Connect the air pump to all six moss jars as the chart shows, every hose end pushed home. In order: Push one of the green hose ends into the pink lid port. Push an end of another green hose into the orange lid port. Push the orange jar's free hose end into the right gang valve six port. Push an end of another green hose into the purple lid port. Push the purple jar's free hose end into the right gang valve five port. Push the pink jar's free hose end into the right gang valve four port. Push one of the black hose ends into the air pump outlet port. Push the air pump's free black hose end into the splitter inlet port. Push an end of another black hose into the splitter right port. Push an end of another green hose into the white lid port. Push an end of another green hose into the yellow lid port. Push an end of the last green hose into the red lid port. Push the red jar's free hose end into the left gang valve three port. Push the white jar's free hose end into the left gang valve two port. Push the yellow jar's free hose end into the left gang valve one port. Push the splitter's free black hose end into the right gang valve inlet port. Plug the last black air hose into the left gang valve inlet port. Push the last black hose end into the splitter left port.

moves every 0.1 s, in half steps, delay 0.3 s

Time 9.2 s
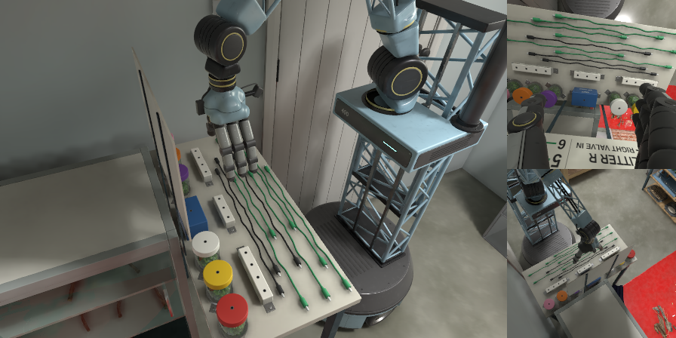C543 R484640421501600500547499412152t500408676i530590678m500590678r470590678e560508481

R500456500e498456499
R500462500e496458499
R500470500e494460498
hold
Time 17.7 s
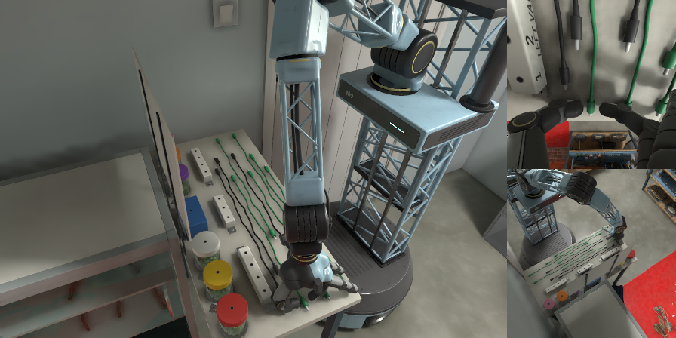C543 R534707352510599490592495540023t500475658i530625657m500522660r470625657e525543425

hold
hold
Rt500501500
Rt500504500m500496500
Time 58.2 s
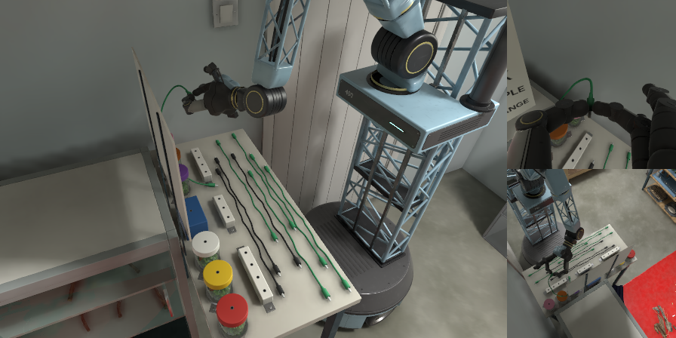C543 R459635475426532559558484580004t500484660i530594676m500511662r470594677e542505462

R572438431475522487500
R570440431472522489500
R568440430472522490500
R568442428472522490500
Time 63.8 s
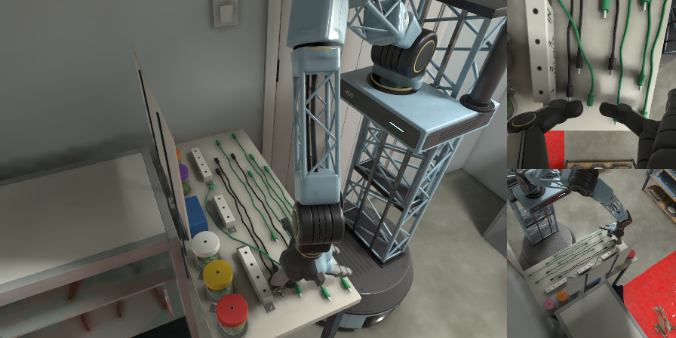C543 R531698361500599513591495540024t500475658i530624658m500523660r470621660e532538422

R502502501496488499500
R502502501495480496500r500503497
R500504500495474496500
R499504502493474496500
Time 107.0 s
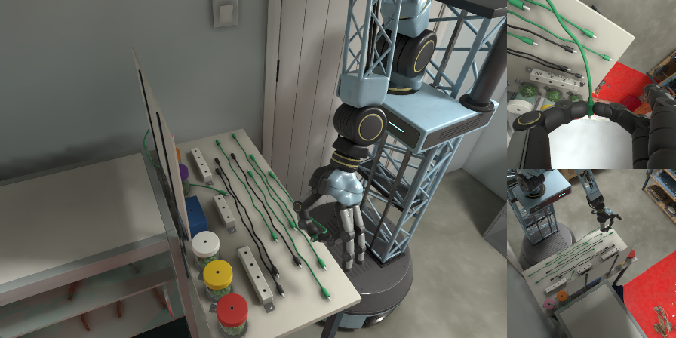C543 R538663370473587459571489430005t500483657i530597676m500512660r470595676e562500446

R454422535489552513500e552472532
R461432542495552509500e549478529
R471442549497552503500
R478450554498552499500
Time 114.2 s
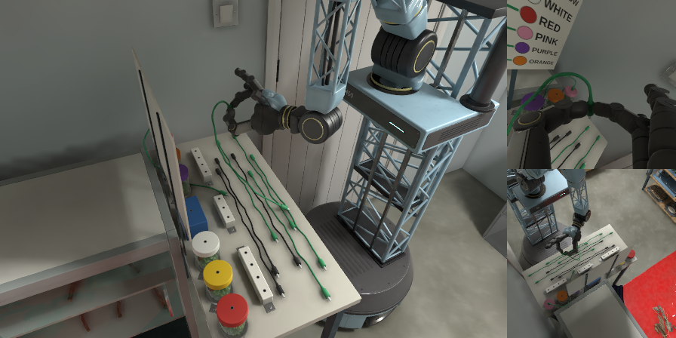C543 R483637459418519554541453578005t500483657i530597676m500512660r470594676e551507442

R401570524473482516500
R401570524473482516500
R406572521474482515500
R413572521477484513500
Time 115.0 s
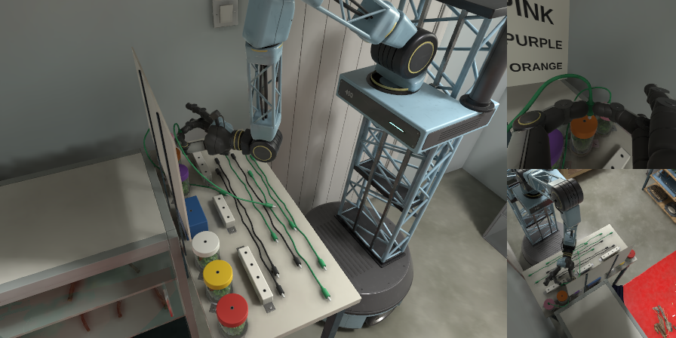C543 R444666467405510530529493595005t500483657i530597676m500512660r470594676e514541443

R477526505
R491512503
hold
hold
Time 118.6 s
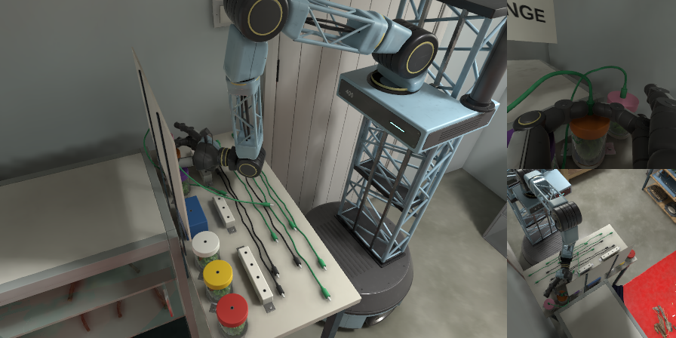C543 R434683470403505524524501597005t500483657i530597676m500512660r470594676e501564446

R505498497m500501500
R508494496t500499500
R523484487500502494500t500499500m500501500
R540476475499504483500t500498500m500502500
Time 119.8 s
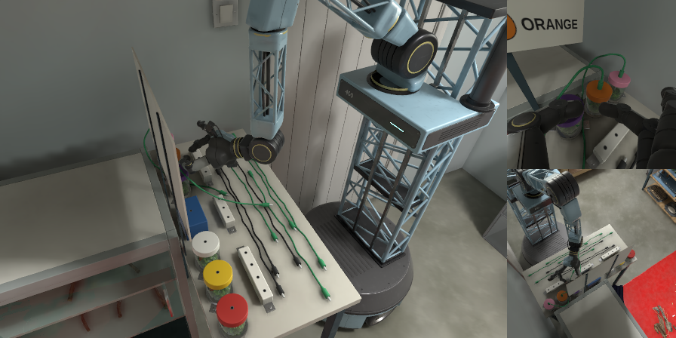C543 R453677455416544532533493594023t500476658i530619662m500522660r470616664e517534447

R559508456482508446500e519458557
R570514460480506445500e512466559
R580520468479500444500
R587528479477494444500
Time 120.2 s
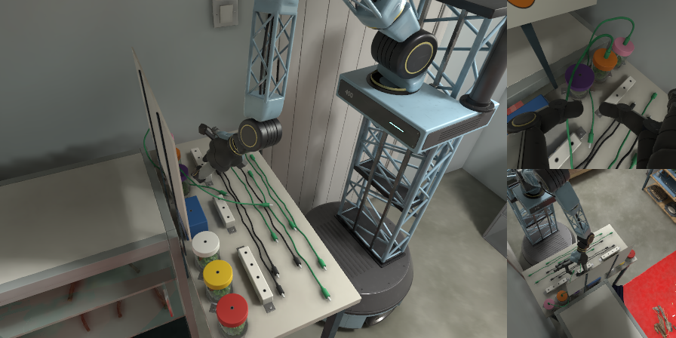C543 R465678444442574535538486592023t500475657i530624657m500522661r470625657e525520456

R590530484474492445500
R587532485475490447500
R585534486479488451500
R582540487481488449500
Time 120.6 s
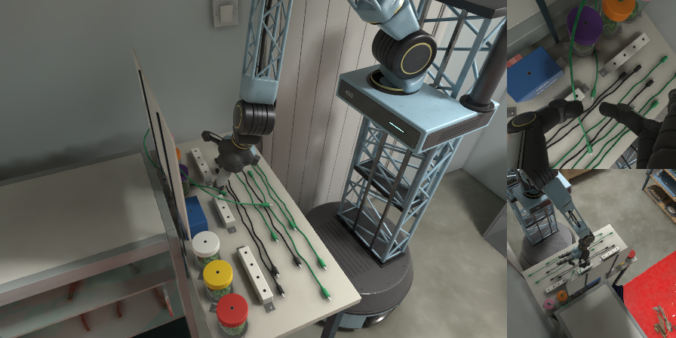C543 R483683437474594523531486594023t500475657i530624657m500522661r470625657e526515468

R578544488482490452500
R565552488484490459500
R554554491488492466500
R540550494491494476500
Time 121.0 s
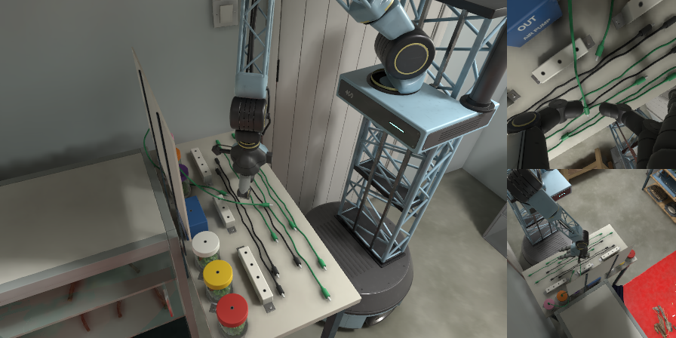C543 R501690434505599509520490598023t500475657i530624657m500522661r470625657e517521485

R524536498495496484500
R511520499
R504506499499500497500
hold
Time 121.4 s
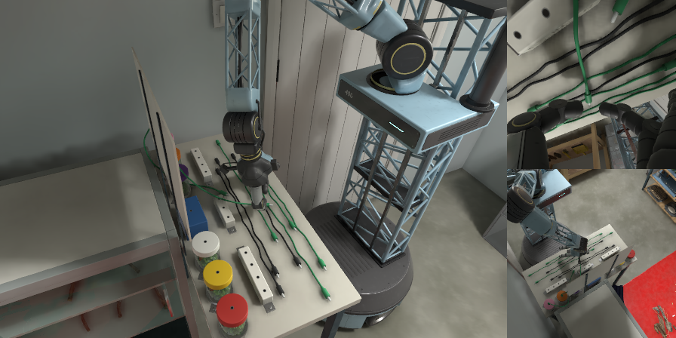C543 R511700432525597503513494599023t500475657i530624657m500522661r470625657e505537497

hold
R496510499501502511500
R495518496502502520500
R498518493502502520500
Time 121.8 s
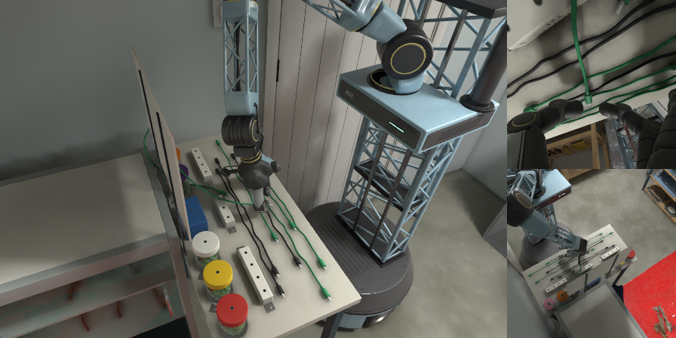C543 R513701432527596502512495599023t500475657i530624657m500522661r470625657e502541499

R497514495501500517500
R497510501
R500506500501500504500
hold
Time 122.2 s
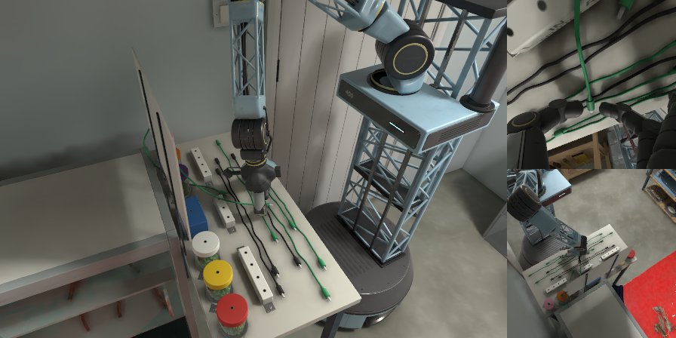C543 R512704431516599502514495599023t500475657i530624657m500522661r470625657e505537490

hold
hold
Rt500502500m500498499
Rt500505500m500494499
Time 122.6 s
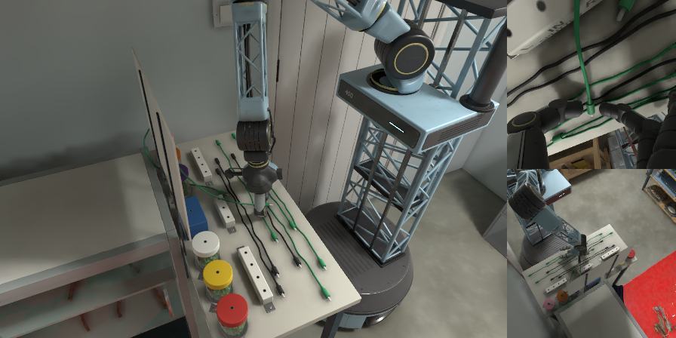C543 R511706431513599503514495599023t500475657i530624657m500522661r470625657e506536485

Rm500495500
Rt500504500m500495500
Rt500503500m500495500
Rt500503500m500495500
Rt500503500m500495500
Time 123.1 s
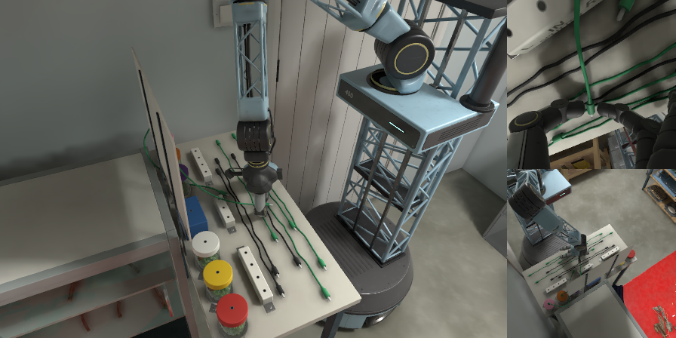C543 R511706431513599503514495599016t500479657i530624657m500518660r470625657e506536485

Rt500504500m500495500
Rt500501500m500499500
Rt500505497i500498502m500491495r500498501
Rt500511493i500493506m500481488r500495504
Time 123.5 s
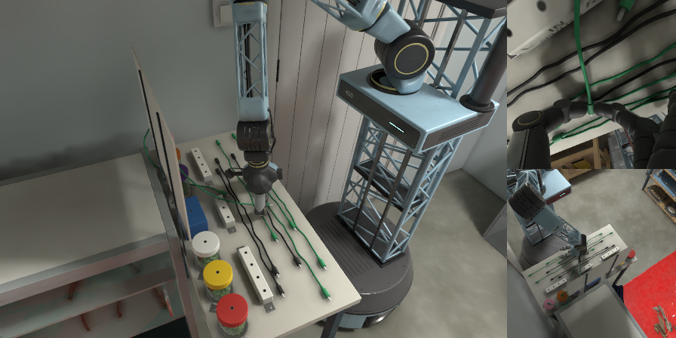C543 R511706431513599503514495599007t500482658i530624657m500513660r470625657e506536485

Rt500515490m500475482r500493506
Ri500492506r500492506
Rt500518489i500492506m500473482r500492506
Ri500492506r500492506
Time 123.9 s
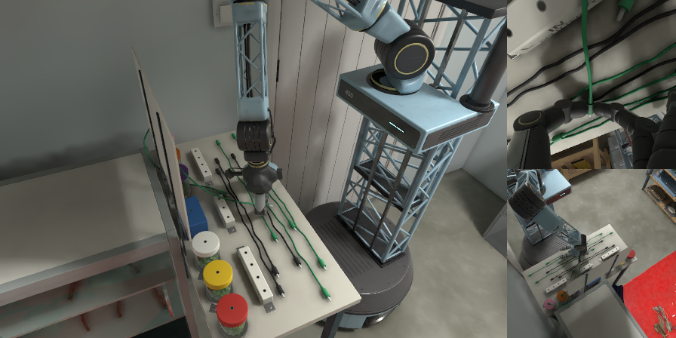C543 R511706431513599503514495599006t500483658i530622659m500512660r470622659e506536485

Ri500492505r500492505
Ri500492505m500473481r500492505
R499498502i500492505r500492505
R500480513501506503500i500492505r500492505
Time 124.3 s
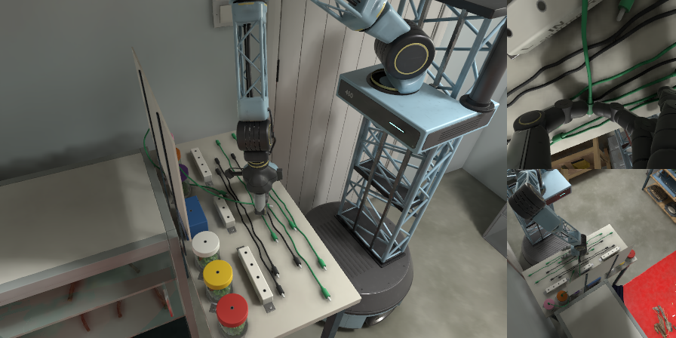C543 R511706431513599503514495599005t500483659i530612667m500511661r470613666e506536485

R501458528502512507500t500518488i500493504r500492504
R502440549503518511500
R502434568504524514500
R501436585505532516500r500497501e578414520
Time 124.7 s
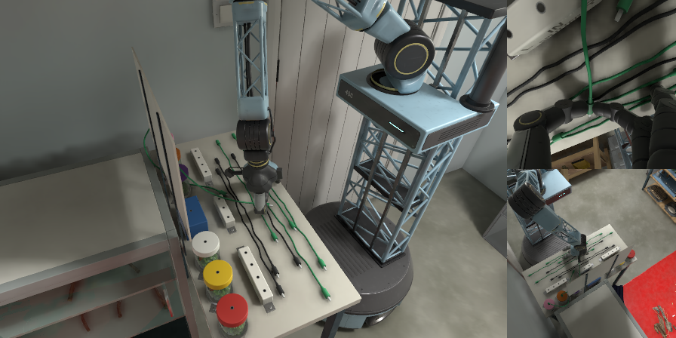C543 R511704432513599503516495599005t500483659i530603673m500511661r470603673e507534486

R501444597508538520500e584416507
R500450608509540522500e587422487
R496454613511540523500e587430474
R490456617515538524500e578444474
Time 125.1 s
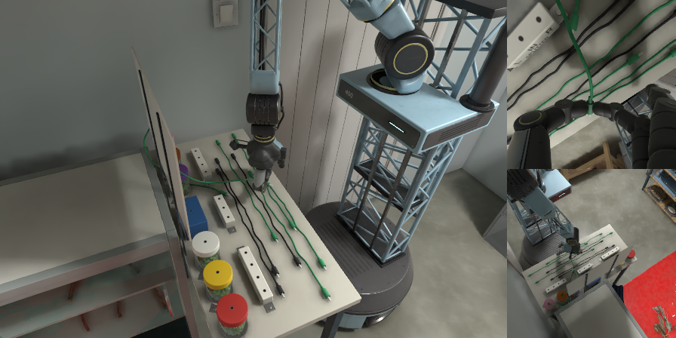C543 R511692445503600504533495594005t500483659i530598675m500511661r470597675e521517489

R485458620518536523500e565458482
R478460617518534523500
R471462617520530523500
R466464615523528525500
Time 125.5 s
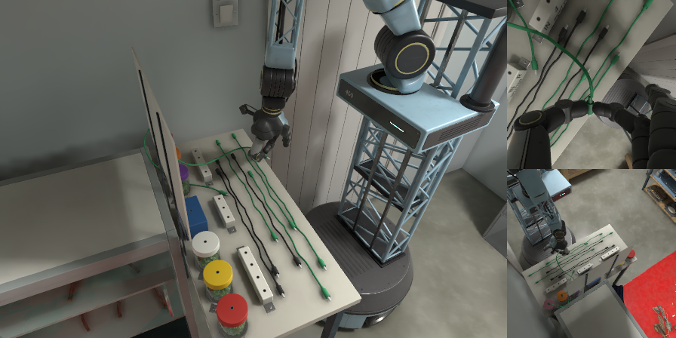C543 R510682468490599512559497581005t500483659i530598675m500511661r470595676e538503486

R458466613527526526500
R444478587534516530500
R429492554541504535500
R423506510543490535500
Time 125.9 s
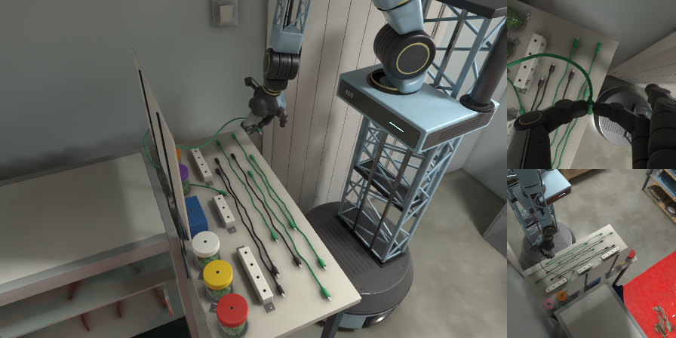C543 R505674493478594527576499565005t500483659i530598675m500511661r470595676e547497486

R423516478542482533500
R429522461540478532500
R432524456535478533500e405602418
R435526455533476534500
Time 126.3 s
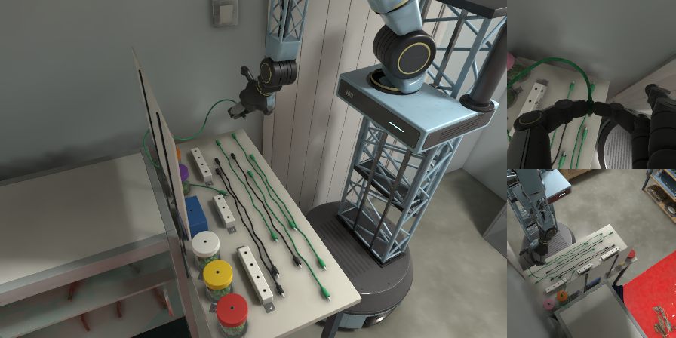C543 R492671506461578549579501561005t500483659i530598675m500511661r470595676e538503481

R436526458531476534500
R437528456529476533500
R437532462525476532500
R437540468523478531500
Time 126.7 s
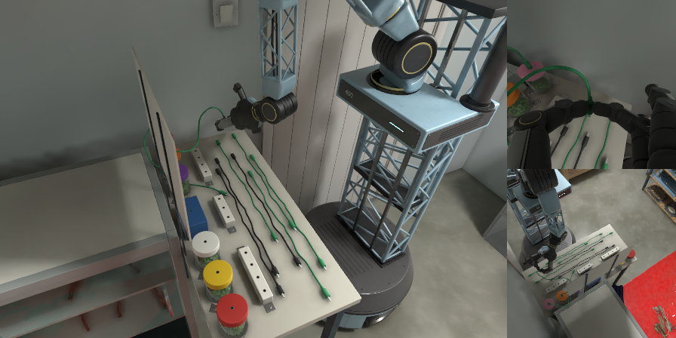C543 R477675499439554558569500572005t500483659i530598675m500511661r470595676e520522466

R437546479521480530500
R441552489517484525500
R449552500511488518500
R460546506508490513500
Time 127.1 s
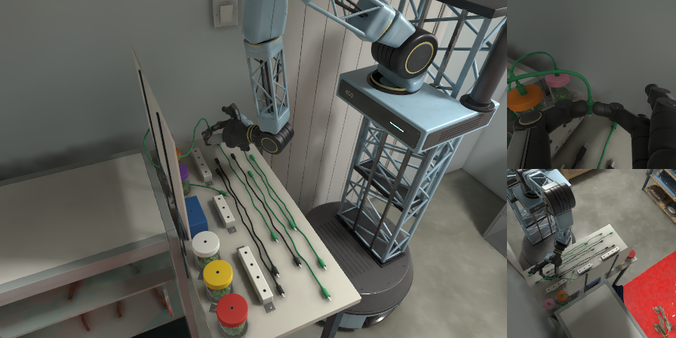C543 R464681492421529555557500582005t500483659i530598675m500511661r470595676e508545451

R475536506
R487520502
hold
hold
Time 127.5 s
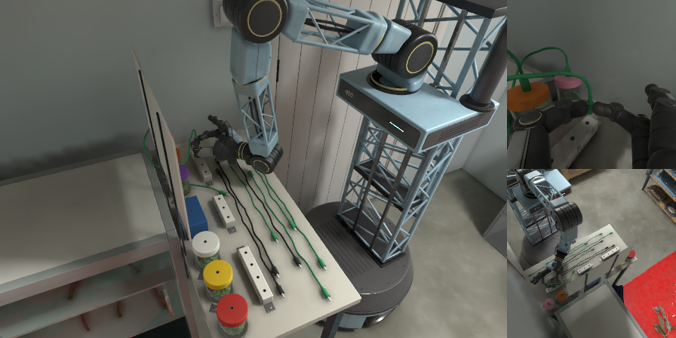C543 R453690492414513549550500587005t500483659i530598675m500511661r470595676e501566445

hold
hold
hold
hold
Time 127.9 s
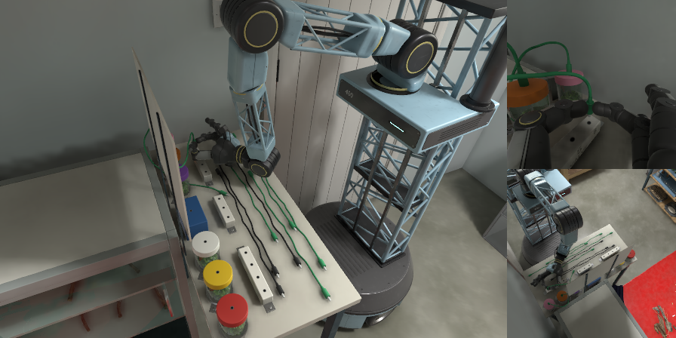C543 R451693492413512549549500587005t500483659i530598675m500511661r470595676e500570445

hold
R502506501
R503514499498500499500
R503516499
R502512501
R502510501
R500508500
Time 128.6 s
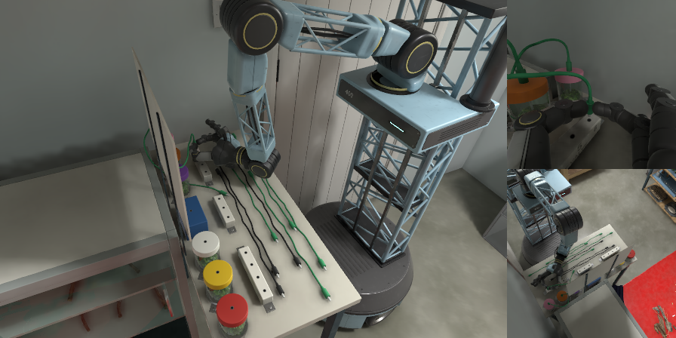C543 R452694492413513548549500587005t500483659i530598675m500511661r470595676e499571445

R498508499
R500508500t500518487i500499500m500474482
R500508500
hold
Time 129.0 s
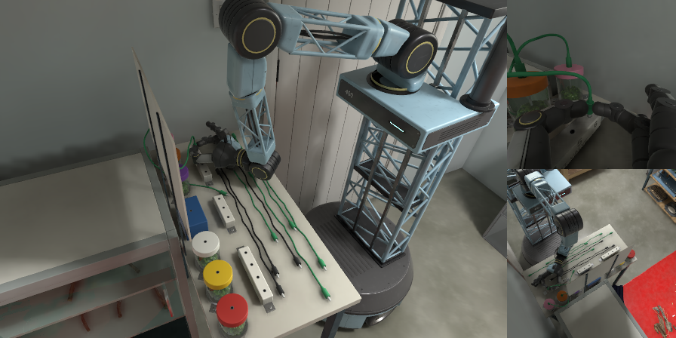C543 R452696492413513548549500587005t500483659i530598675m500511661r470595676e499573445

Ri500497501
hold
hold
R500506500
R500510500
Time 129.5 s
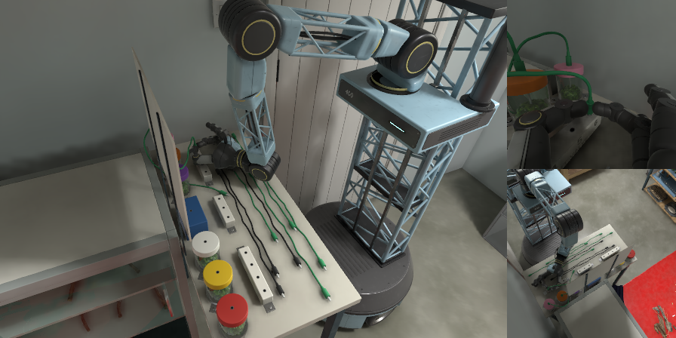C543 R452697492413512548549500587005t500483659i530596676m500511661r470595676e498574445

R500514500
R500518500
R500520500
R500518500
R500514500t500519488m500472480
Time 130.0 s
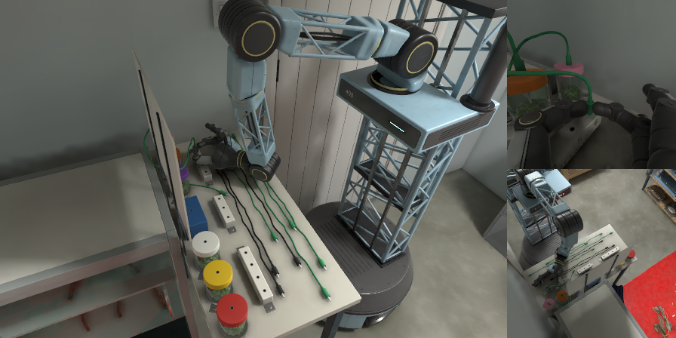C543 R452698492413512548549501587005t500483659i530595676m500511661r470595676e498575445

R500512500
hold
R500512500
hold
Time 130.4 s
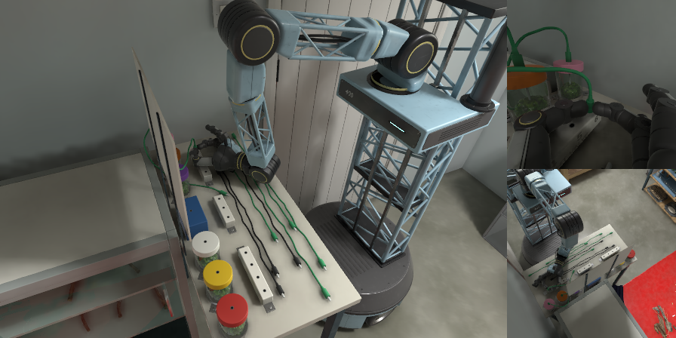C543 R452700492413512548549500587005t500483659i530595676m500511661r470595676e498577445

hold
hold
hold
hold
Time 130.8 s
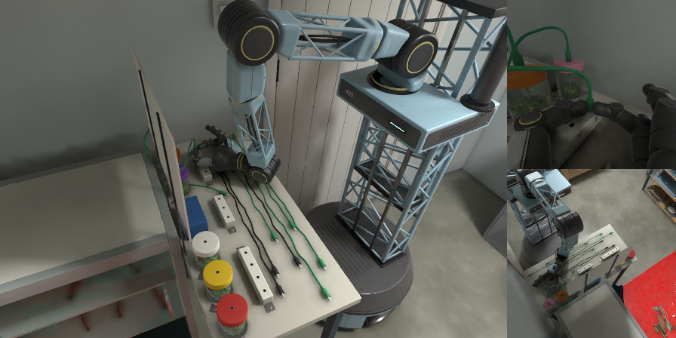C543 R452700492413512548549501587005t500483659i530595676m500511661r470595676e498577445

hold
R500504500t500516489i500504498m500476483r500503499
R501498498t500506495i500515492m500490492r500506497
R503496499t500495500i500522487m500506498r500519489
R506492496t500492499m500511499r500522486
R521484482499502497500t500491499i500515489m500513500
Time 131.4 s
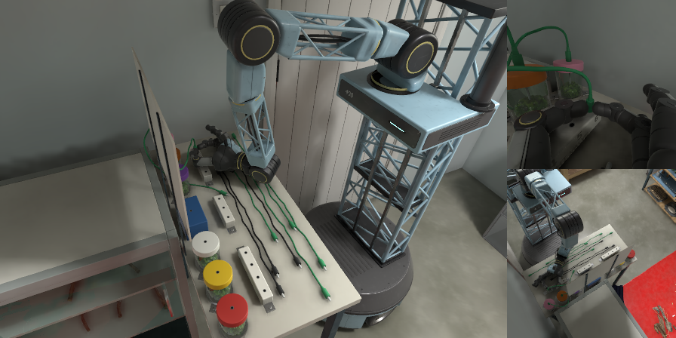C543 R452700492413513548549501587005t500483659i530596675m500511661r470597675e498577445

R535476463496504492500t500495499i500511491m500508501r500513490
R549470441494506487500
R561466425491510482500i500504497r500505496
R568468409487516477500
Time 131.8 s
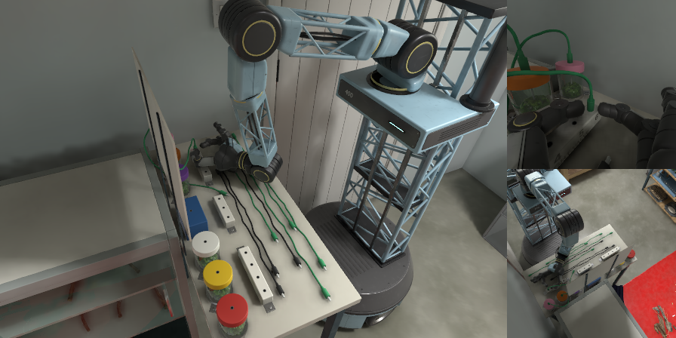C543 R455698489414514549550500587022t500476658i530619661m500522660r470618662e499574444

R572470398484520472500
R573474389481520468500
R574478388477522467500
R572482387475524466500
